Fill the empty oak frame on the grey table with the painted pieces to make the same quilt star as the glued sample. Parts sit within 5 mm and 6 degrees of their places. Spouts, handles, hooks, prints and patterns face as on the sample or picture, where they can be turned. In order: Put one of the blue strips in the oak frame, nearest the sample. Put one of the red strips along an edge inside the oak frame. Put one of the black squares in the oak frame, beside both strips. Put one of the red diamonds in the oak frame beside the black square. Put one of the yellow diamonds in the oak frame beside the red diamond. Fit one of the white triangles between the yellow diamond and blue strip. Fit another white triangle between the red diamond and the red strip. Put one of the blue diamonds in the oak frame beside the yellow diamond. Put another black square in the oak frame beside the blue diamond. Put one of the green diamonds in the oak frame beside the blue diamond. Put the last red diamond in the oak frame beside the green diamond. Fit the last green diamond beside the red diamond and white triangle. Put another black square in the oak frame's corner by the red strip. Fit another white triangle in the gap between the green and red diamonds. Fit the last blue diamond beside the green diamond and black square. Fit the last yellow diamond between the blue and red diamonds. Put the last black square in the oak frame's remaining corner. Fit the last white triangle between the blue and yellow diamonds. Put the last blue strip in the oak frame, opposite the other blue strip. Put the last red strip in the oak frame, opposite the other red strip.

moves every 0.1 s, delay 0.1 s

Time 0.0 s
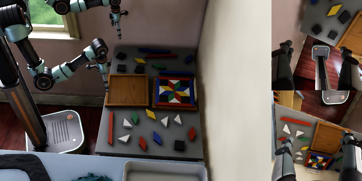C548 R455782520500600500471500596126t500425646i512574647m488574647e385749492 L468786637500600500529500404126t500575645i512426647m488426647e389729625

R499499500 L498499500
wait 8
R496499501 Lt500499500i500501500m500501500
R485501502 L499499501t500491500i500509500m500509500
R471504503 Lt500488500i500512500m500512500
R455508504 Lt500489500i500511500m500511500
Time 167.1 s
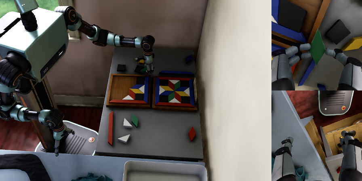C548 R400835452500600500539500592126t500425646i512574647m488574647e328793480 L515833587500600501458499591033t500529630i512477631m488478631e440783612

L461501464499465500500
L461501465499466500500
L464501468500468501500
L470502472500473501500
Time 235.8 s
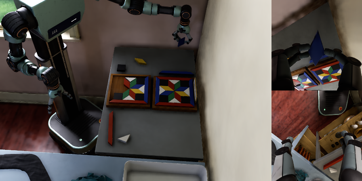C548 R390812504500600500565500576126t500425646i512574647m488574647e328773552 L578804631500600500583500444034t500527629i512477630m488475631e499738639

R498481500e500479500 L498479500e500480499
R498482500e500479500 L498481500e500479499
R498487500e500481501 L498486500e500481497
R499494500e500489501 Le500489497
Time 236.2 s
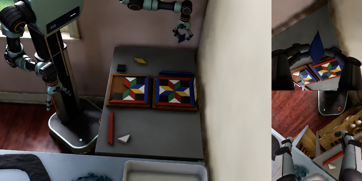C548 R389805504500600500565500576126t500425646i512574647m488574647e328764552 L578798631500600500583500444034t500527629i512477630m488475631e499730639

hold
hold
L499497500
hold
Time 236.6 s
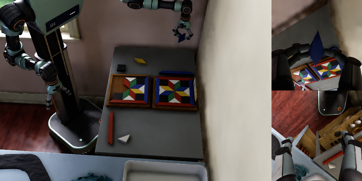C548 R390805504500600500565500576126t500425646i512574647m488574647e328764552 L578797631500600500583500444034t500527629i512477630m488475631e499729639

L497498500
L489503495500502499500
L479510488500505499500
L465518479500508500500
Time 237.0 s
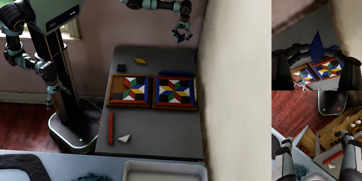C548 R390805504500600500565500576126t500425646i512574647m488574647e328764552 L575799629501600500581500442034t500527629i512477630m488475631e496733642

L455523473500510500500
L450526470500512500500
L450526470500512500500i500503499m500505498
L452525471500511500500t500496499
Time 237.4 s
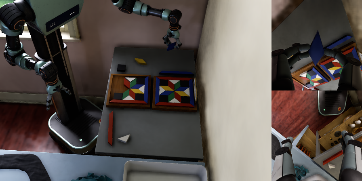C548 R389805504500600500565500576126t500425646i512574647m488574647e328764552 L556810618501600501572500430034t500527629i512477630m488475631e483746649

L450527469499512500500t500495499i500504499
L452526470499512500500t500497499i500502500m500504499
L451526471500512500500
L451526471500511501500
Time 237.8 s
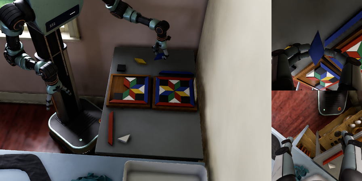C548 R390805504500600500565500576126t500425646i512574647m488574647e329764552 L537821606501600500559500419033t500527630i512477630m488475630e469756649

L451526471500511501500i500502499
L457523474500510500500
L463520478500509500500
L473514484499507500500
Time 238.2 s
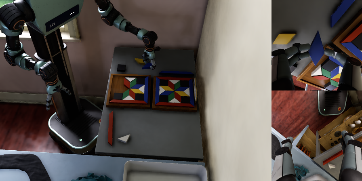C548 R389805504500600500565500576126t500425646i512574647m488574647e329764552 L519831595501600500547500412033t500527630i512477630m488475630e456764643

L482509489499504500500
L491504496500502500500
hold
hold
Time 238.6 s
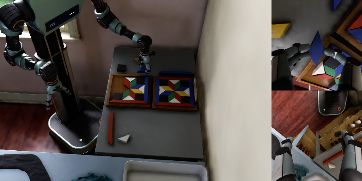C548 R389805504500600500565500576126t500425646i512574647m488574647e329764552 L514834592500600500543500410033t500527630i512477630m488475630e451765640

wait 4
L500499500
hold
hold
L499499501
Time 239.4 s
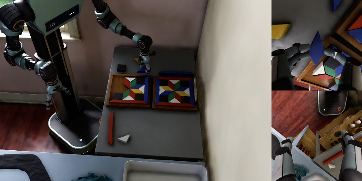C548 R389805504500600500565500576126t500425646i512574647m488574647e329764552 L514834592500600500543500410033t500527630i512477630m488475630e452765640

hold
B499493498
B496481494
B492465489
B489452485
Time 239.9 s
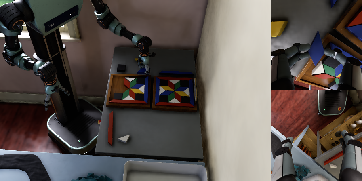C548 R384805501499600500566501575126t500425646i512574647m488574647e322764548 L510835587500600499541500409033t500527630i512477630m488475630e447765635

B487443482
B486439480
R499499500 B486438480
B488444482
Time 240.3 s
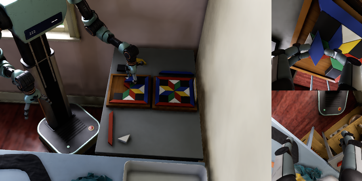C548 R357805485500600500570500572126t500425646i512574647m488574647e300764537 L488834564501600500536500407033t500527630i512477630m488475630e429765617

B490454485
B492467489
B496481493
hold
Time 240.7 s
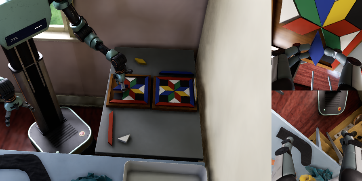C548 R341805476500600501572499569126t500425646i512574647m488574647e286764530 L474834550501600500533500406033t500527630i512477630m488475630e418765606

hold
hold
hold
hold
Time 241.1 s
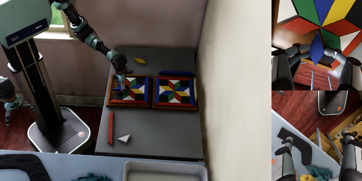C548 R343805477500600500572500569126t500425646i512574647m488574647e286764530 L476835551500600500533500406033t500527630i512477630m488475630e418765606

hold
hold
hold
hold
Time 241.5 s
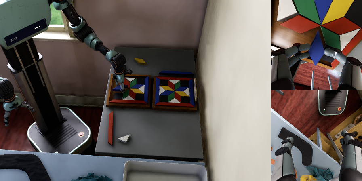C548 R341805476500600500572500569126t500425646i512574647m488574647e286764530 L475834551500600500533500406033t500527630i512477630m488475630e418765605

hold
hold
hold
hold
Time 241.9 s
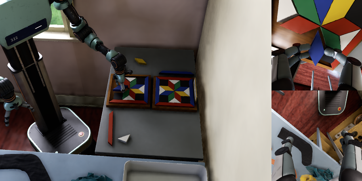C548 R342805476500600500572500569126t500425646i512574647m488574647e286764530 L475834551500600500533500406033t500527630i512477630m488475630e418765605

hold
L499500501500499500500
L499502500500498500500
L498503500500498500500
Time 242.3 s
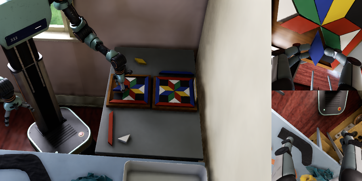C548 R342805476500600500572500569126t500425646i512574647m488574647e286764530 L475835551500600500534500406033t500527630i512477630m488475630e418765605

L498504500
L499505500
L499505500
L499505500
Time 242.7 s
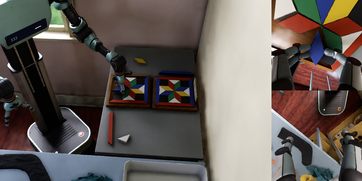C548 R342805476500600500572500569126t500425646i512574647m488574647e286764530 L475837551500600500535500406033t500527630i512477630m488475630e418766604

L499505501
L501503500
L503501499
L504499498
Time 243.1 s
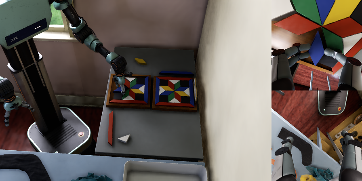C548 R342805476500600500572500569126t500425646i512574647m488574647e286764530 L475839551500600500535500406033t500527630i512477630m488475630e418766603

L505499498
L505498498
L503499499
hold
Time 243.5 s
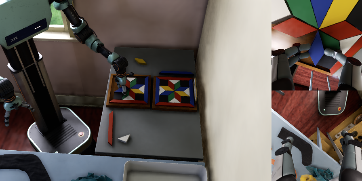C548 R342805476500600500572500569126t500425646i512574647m488574647e286764530 L477839550500600500535500406033t500527630i512477630m488475631e419765602

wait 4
L499499499
hold
hold
L499500500m500503499
Lt500499500i500501500m500501500
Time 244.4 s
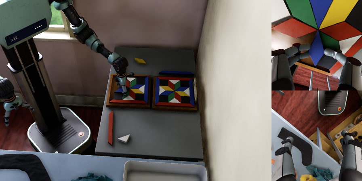C548 R342805476500600500572500569126t500425646i512574647m488574647e286764530 L478839550500600500535500406034t500527629i512477630m488475631e419765602

Lt500501500i500499500m500499500
Lt500502500i500498500m500498500
L499499500t500504500i500497500m500497500
L499498501t500505500i500496500m500496500
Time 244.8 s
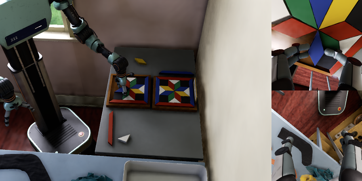C548 R342805476500600500572500569126t500425646i512574647m488574647e286764530 L478839549500600500535500406037t500529629i512475630m488473631e419765602

L501495505500502500500t500507501i500493500m500495500
L504493512500504500500t500503500
L509493526500509500500
L514495539500514500500
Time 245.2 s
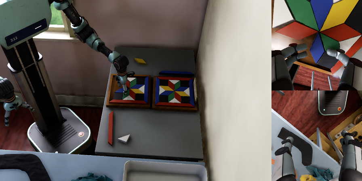C548 R342805476500600500572500569126t500425646i512574647m488574647e286764530 L479837554500600500530500404048t500534630i512469631m488468631e421764607

L520496551500519500500
L523497558500522500500
L525497563500524500500
L524498562500523500500
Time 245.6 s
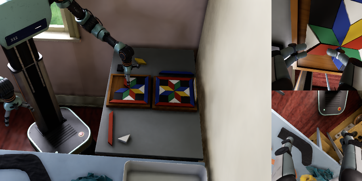C548 R342805476500600500572500569126t500425646i512574647m488574647e286764530 L489836576500600500500500400048t500533629i512468631m488468631e429756624

L524499562500523500500
L524499562500524500500
L524500562500524500500
L523501560500523500500
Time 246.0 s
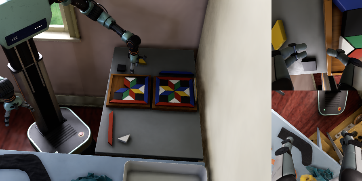C548 R342805476500600500572500569126t500425646i512574647m488574647e286764530 L499836602500600500467500405048t500533629i512468631m488468631e436744636

L521502554500521500500
L518503546500518499500
L512506533500513499500
L506508520501508500500
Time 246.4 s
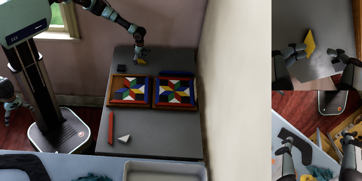C548 R342805476500600500572500569126t500425646i512574647m488574647e286764530 L507838621500600499445499416048t500533629i512468631m488468631e440740638

L502506508501504500500
L500502503
hold
hold
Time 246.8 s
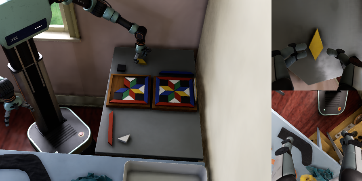C548 R342805476500600500572500569126t500425646i512574647m488574647e286764530 L508840624500600500442500418048t500533629i512468631m488468631e441741636

hold
L500508500t500495500i500505500m500505500
L501515500500501499500
L500514500t500496500i500505500
L500506500t500494500i500505500m500505500
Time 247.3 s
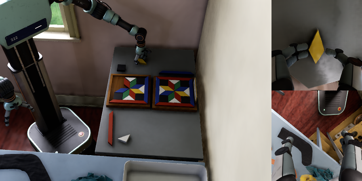C548 R342805476500600500572500569126t500425646i512574647m488574647e286764530 L508844624500600500442500419040t500529629i512472631m488472631e441744631

L499501500500500500500i500505500m500505500
Lt500501500i500505500m500505500
L498499500i500502500m500500499
Lt500499499i500501499m500502499
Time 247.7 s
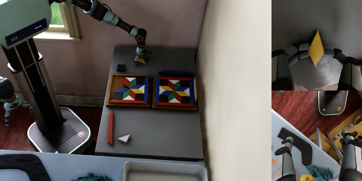C548 R342805476500600500572500569126t500425646i512574647m488574647e286764530 L508845624500600500442500419036t500529630i512477631m488475631e441744631

Lt500495498i500501499m500502498
Lt500494498i500502499m500504499
hold
Lt500495499i500504499m500505499
hold
L499497500
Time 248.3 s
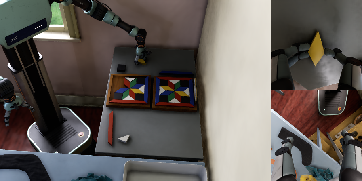C548 R342805476500600500572500569126t500425646i512574647m488574647e286764530 L508845624500600500442500419033t500526629i512477630m488475631e441744631

L500487500
L499476500
L497472497
L493475490500499500500
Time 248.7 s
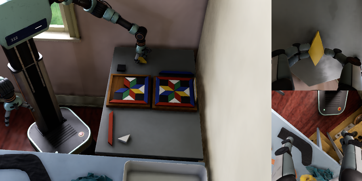C548 R342805476500600500572500569126t500425646i512574647m488574647e286764530 L508838623500600500441500419033t500527629i512477630m488475631e441739637

L487483478500498500500
L482491467500497500500
L476496457500497500500
L473496450499496500500
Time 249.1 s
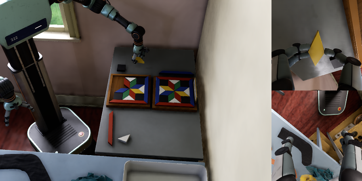C548 R342805476500600500572500569126t500425646i512574647m488574647e286764530 L502834611500600500444501417033t500527629i512477630m488475631e438738641

L471497448499496500500
L471497447500496500500
L471498446500496500500
L471499447500496500500
